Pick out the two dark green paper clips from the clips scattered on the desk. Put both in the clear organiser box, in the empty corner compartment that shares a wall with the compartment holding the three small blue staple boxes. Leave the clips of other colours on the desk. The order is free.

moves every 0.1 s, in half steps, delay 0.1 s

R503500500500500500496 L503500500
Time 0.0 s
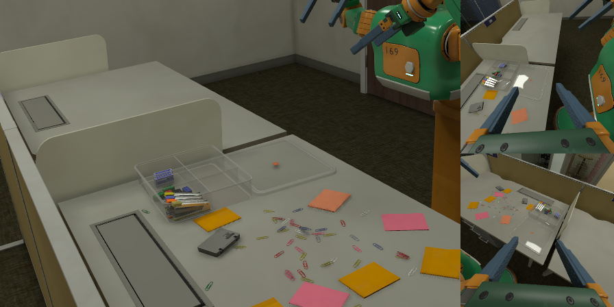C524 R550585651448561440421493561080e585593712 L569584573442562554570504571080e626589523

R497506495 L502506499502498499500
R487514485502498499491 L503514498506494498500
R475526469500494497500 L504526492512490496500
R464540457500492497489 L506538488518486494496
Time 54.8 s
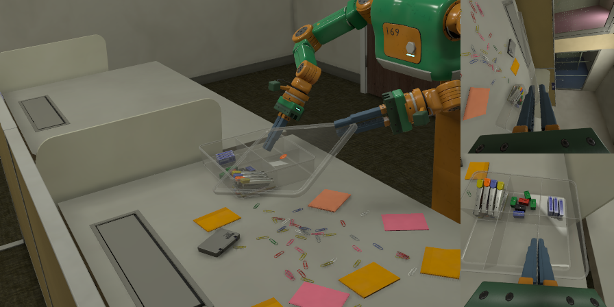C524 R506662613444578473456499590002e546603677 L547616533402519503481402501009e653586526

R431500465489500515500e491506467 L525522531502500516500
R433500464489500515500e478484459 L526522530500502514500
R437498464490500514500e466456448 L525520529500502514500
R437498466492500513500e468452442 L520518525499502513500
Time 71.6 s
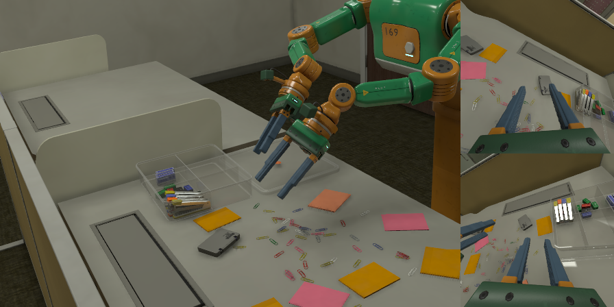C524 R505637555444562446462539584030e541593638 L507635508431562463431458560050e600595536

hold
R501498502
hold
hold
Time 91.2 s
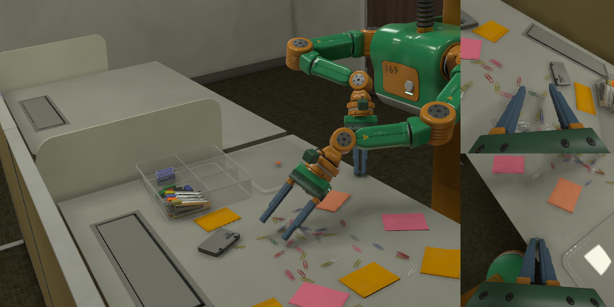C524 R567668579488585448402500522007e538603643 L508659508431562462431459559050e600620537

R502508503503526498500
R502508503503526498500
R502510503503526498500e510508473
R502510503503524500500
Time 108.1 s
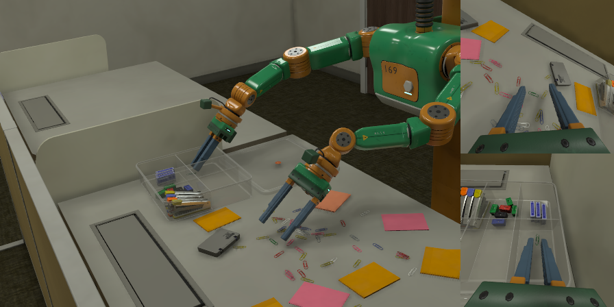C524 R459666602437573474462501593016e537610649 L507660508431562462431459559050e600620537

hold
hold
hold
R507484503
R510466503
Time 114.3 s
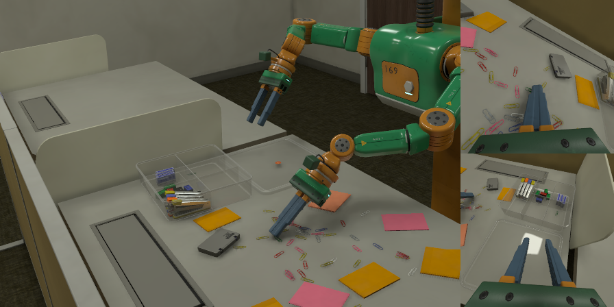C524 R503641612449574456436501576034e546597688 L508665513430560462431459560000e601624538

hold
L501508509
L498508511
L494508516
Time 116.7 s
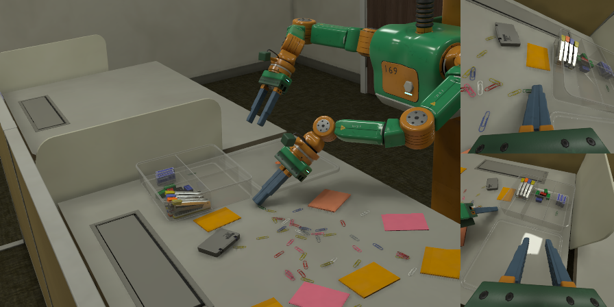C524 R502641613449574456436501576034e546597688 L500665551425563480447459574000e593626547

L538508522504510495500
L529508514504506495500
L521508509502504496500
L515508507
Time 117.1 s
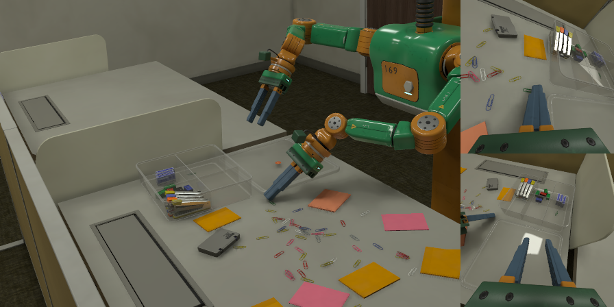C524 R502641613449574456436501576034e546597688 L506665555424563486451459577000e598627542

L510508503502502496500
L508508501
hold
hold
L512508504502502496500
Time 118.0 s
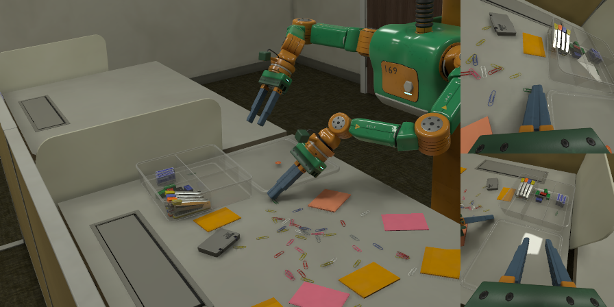C524 R502641613449574456436501576034e546597688 L508665556424564488453458578000e600628541

L524508510502510496500
L529508514502512496500
L532508517501514494500
L536508519501516494500
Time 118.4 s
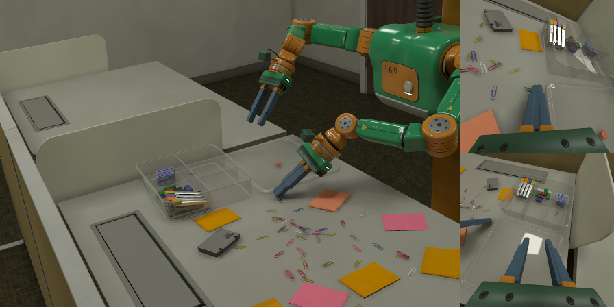C524 R502641613449574456436501576034e546597688 L512665558423564494459458581000e604628538

L541508520503520493500
L545508522503522493500
L547508525502522496500
L550508526502524496500
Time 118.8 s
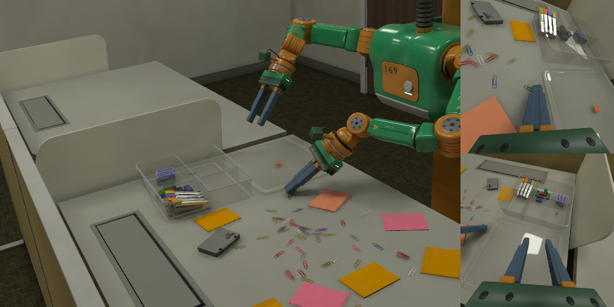C524 R502641613449574456436501576034e546597688 L520665563424565506472459587000e611626532

L550508526501524494500
L550508526503524493500
L547508525503524493500
L547508525501524494500
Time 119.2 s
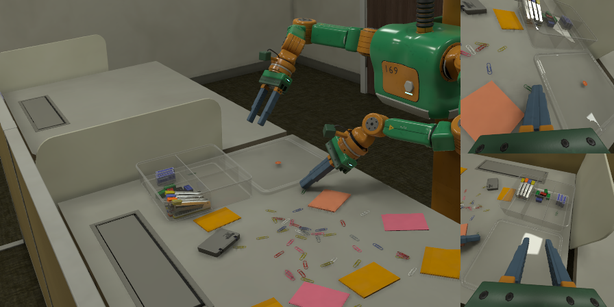C524 R503641613449574456436501576034e546597688 L529665567427566518485459590000e616624529

L550508526501524494500
L550508526501524494500
L550506526501526494500
L550506526501526494500
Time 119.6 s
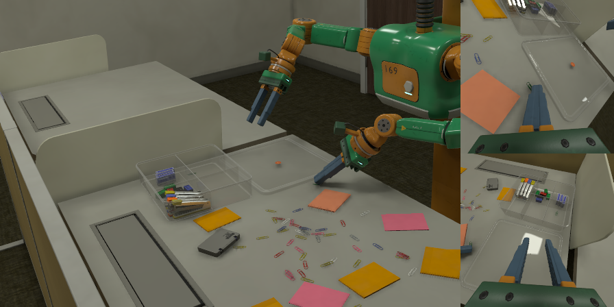C524 R502641613449574456436501576034e546597688 L538665572431566530501459591000e622621526

L549506524501524494500
L552506524501524494500
L550506526501524494500
L550506526501526494500
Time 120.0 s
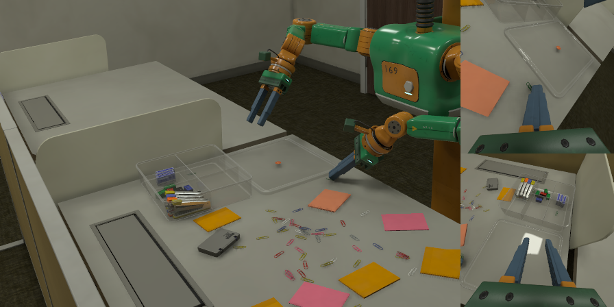C524 R502641612449574456436501576034e546597688 L548665577439567542516459590000e627618525

L549504524502526496500
L552504524502524496500
L552502524499524496500
L545502522499522496500
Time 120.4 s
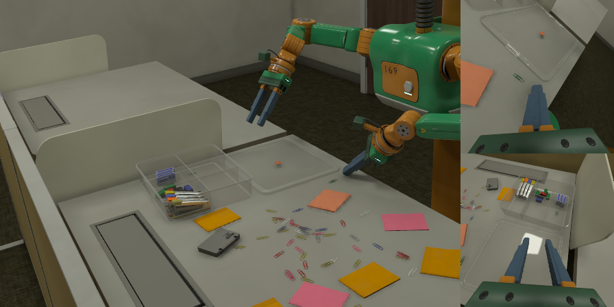C524 R502641612449574456436501576034e546597688 L559665582449568553533459585000e633616524

L534502517500518497500
L526502513500514497500
L519502509500510497500
L512502506
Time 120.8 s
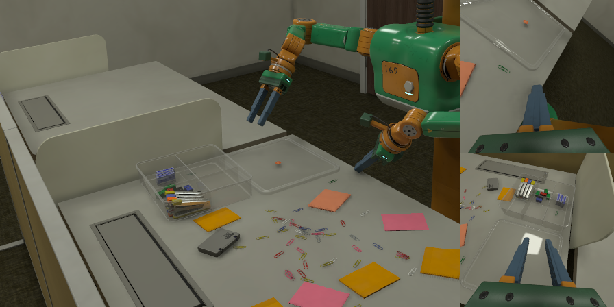C524 R502641612449574456436501576034e546597688 L565666585457569558542459581000e634615523

hold
hold
hold
L497488500499498498500
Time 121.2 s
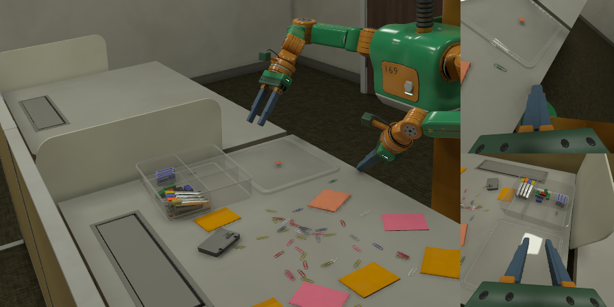C524 R502641612449574456436501576034e546597688 L566666585458569558543459580000e634615523

L489478495499494498500
L470484485500486500500
L454494476499478498500
L447498474499474498500
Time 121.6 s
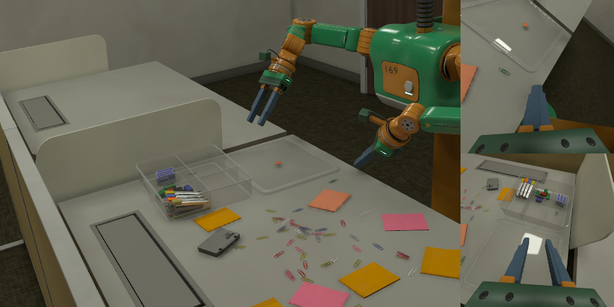C524 R503641613449574456436501576034e546597688 L561662583454570555536459583000e631614523

L450500474498474501500
L458500479498476501500
L466500483497482500500
L475500486497486500500e481496501
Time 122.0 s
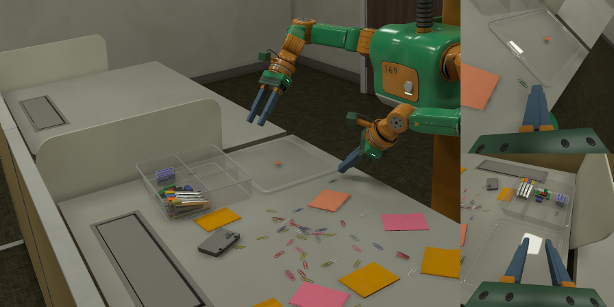C524 R502641612449574456436501576034e546597688 L552662579447571547522458588000e627615524

L483500490498490501500
L492500496500494503500
L499500498
L502500499500500500500
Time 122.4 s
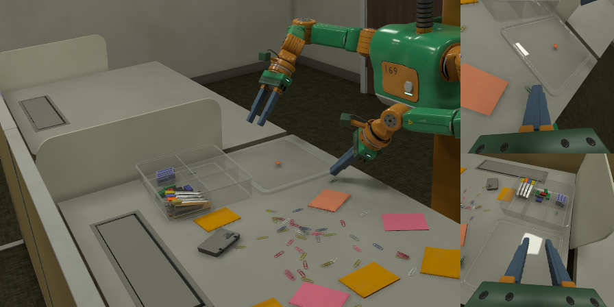C524 R502641612449574456436501576034e546597688 L548662577443571542516459590000e625615524

hold
hold
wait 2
L502500499
hold
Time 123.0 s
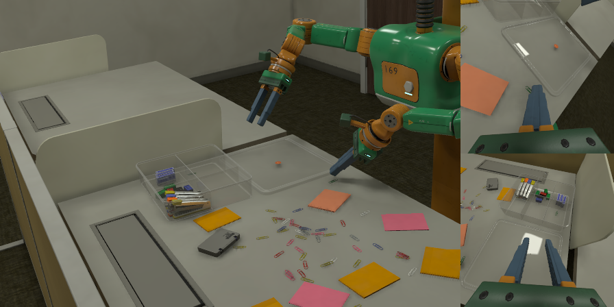C524 R502641612449574456436501576034e546597688 L548662577443571542516459590000e625615524

L502500499
hold
L503500500
hold
L503502500
L501504502
L501504502
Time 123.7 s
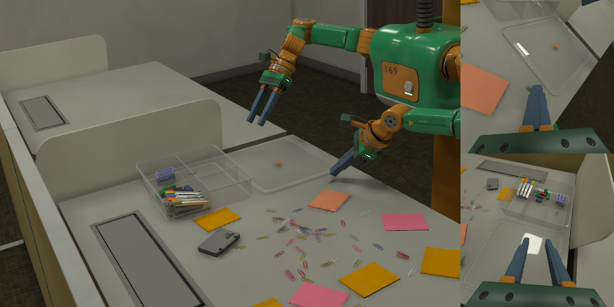C524 R502641612449574456436501576034e546597688 L548663576443571542516459590000e625615524

L501504502
L502506499
L502508499
L501508502
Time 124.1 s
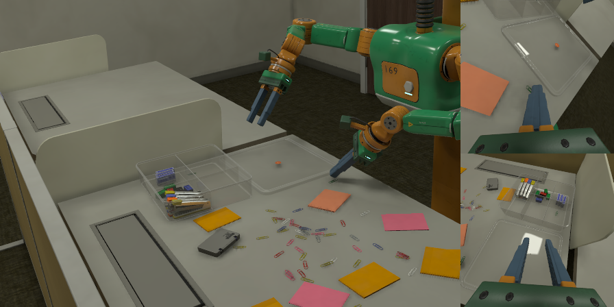C524 R502641612449574456436501576034e546597688 L548664576444571542516459590000e625616524

L501510502
L503510500
L503500500
hold
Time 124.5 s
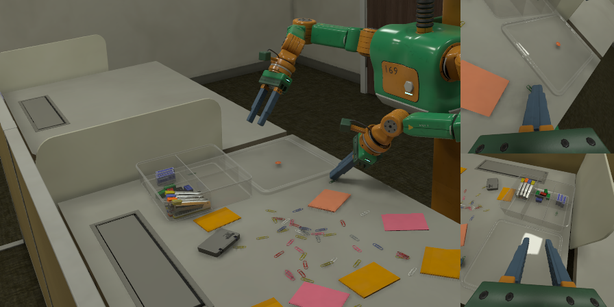C524 R503641613449574456436501576034e546597688 L547665576443571542516459590000e625616524

hold
hold
hold
hold
L503504500
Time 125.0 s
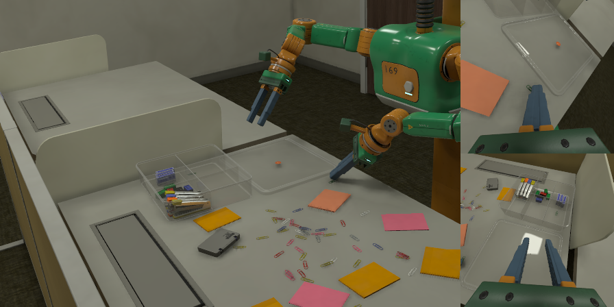C524 R502641612449574456436501576034e546597688 L547665576443571542516459590000e625616524

L503508500
hold
hold
L506508501
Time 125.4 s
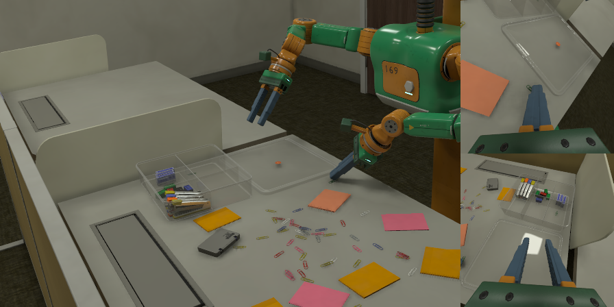C524 R503641613449574456436501576034e545597688 L547665576443570542516459590000e625617525

L510508503
L513508505
L517508507499502496500
L523508511
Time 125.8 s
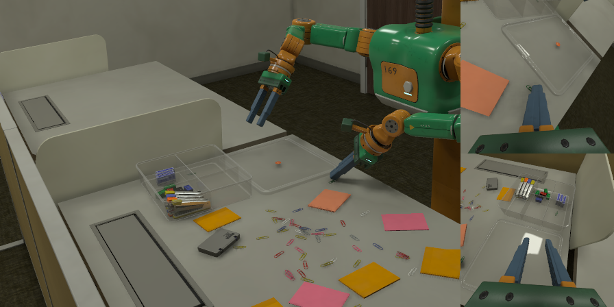C524 R502641612449574456436501576034e545597688 L548665576442570542516460590000e626617524

L528508515501504494500
L530508515
L530508515501504494500
L530508515501506494500
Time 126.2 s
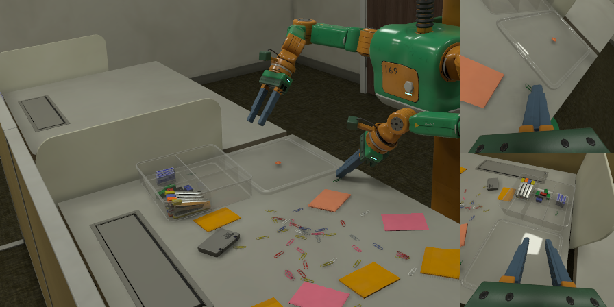C524 R503641613449574456436501576034e546597688 L552665579443571542518460590000e627617524

L533508516501506494500
L534508517500506493500
L537508518500506493500
L536508519
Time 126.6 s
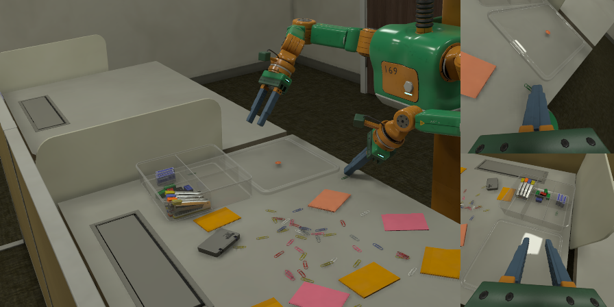C524 R502641612449574456436501576034e546597688 L559666582446572544521460589000e631616524

R504500499 L532508517499504496500
R514502492 L526508513
R528506485502502499500 L520508510502504496500
R547510476505504497500 L515508507
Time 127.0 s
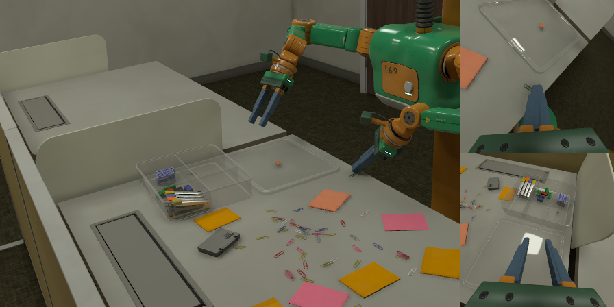C524 R505642611449574457436501577034e545597687 L563666584447572545523460589000e633616524

R564514466505506494500 L511506505
R577518457505506494500 L508494501
R584520452505506494500 L504478495499500496510
R586522451504506492500 L489466471496496501506
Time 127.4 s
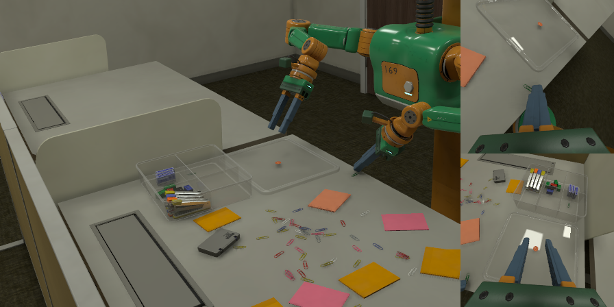C524 R519645603450578462439500580034e540595678 L564664584449573546522460589000e633616524

R586522451504506492500e484488398 L477464447493492505507
R587524453504508492500e494490389 L471466428493486507500
R587526453504506492500 L467468413491484509507
R582530456506506491500 L470470406489482508500
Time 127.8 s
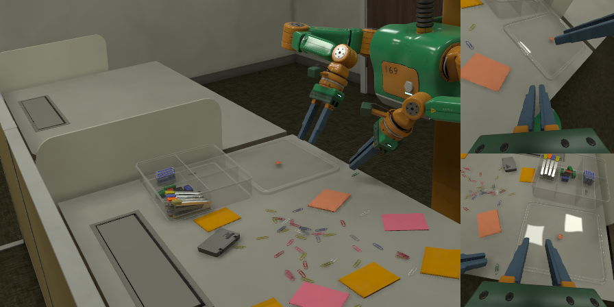C524 R537649592451581467444500583034e537593656 L558656571443573538517465592013e636610523

R575534461504506492500 L472470405486482508509
R564534466503504493500 L478470403483480507500
R555534471503504493500 L482472402481478508509
R544532479 L486474404482478506500
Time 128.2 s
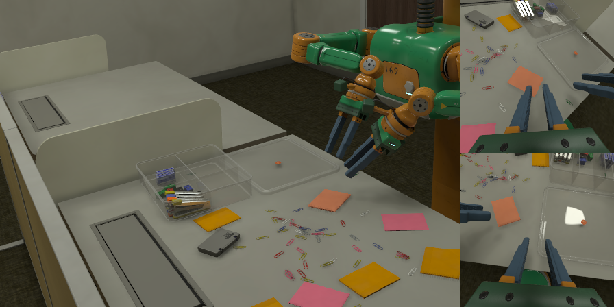C524 R552657583453584472448500586034e541597634 L553649549435572522505475597030e641607523

R534530483501502494500 L489474409483480504507
R526524489 L491476418483482504500
R520516493 L492480430484484502504
R510508497 L493484441486486500500
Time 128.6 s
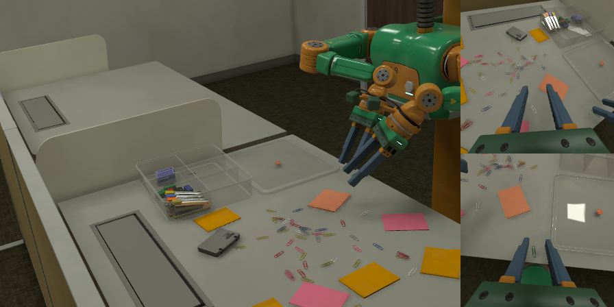C524 R560663579455585473450500586034e546602625 L550643528431572502490487599042e643605523

L495486455488488501503
L497490465491490501500
R501500502 L499494474494494502500
L500496486496496501500
